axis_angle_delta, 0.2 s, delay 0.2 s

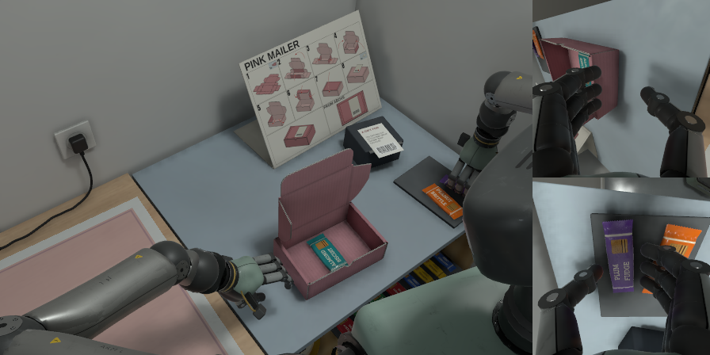R 591 -477 46, -1 2 -100, -43 90 3, 45, tips 0 -32 145, 23 31 147, 0 31 147, -23 31 147. L 457 113 86, 10 -63 -77, -10 76 -64, 47, tips 0 33 145, 23 -32 147, 0 -31 147, -23 -32 147. Base. Camera -78 323 1059, 63 -23 -74, -35 -94 0

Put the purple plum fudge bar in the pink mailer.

right position: 0.2 0.1 -2.0; rotation: -0.08 -0.99 -0.11 0.3; gripper: 4.3; thumb: 0.0 0.1 0.0; index: 0.0 -0.2 -0.1; middle: 0.0 -0.2 -0.1; ring: 0.0 -0.2 -0.1
left position: -0.1 0.0 0.1; rotation: -0.95 0.11 -0.28 0.1; gripper: 4.8; thumb: 0.0 0.0 0.0; index: 0.0 0.0 0.0; middle: 0.0 0.0 0.0; ring: 0.0 0.0 0.0
base: 0.0 0.0 0.0
